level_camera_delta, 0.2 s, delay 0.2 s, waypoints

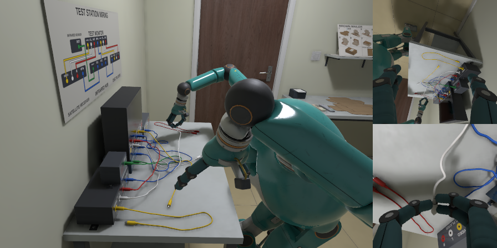R -45 537 1242, -18 98 11, -78 -8 -63, 4, tips 0 -12 129, 12 9 130, -12 9 132. L 70 314 433, -12 90 41, -97 -1 -26, 126, tips 0 75 145, 12 -74 147, -12 -74 147. Base. Camera 613, 1 38 92, 100 -4 0

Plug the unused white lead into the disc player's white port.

R450520570501431500496t500512492i500492495m500488493 L500501500500501500500 B499500500
